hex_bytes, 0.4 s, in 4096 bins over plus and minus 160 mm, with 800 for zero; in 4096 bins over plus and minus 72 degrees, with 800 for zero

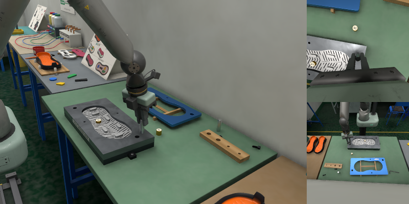R -21 434 781, 14 98 16, 77 -1 -64, 15. Base. Camera 538, 2 42 91, 100 -4 0

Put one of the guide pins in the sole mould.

7547C78208008067F1FEE800800800
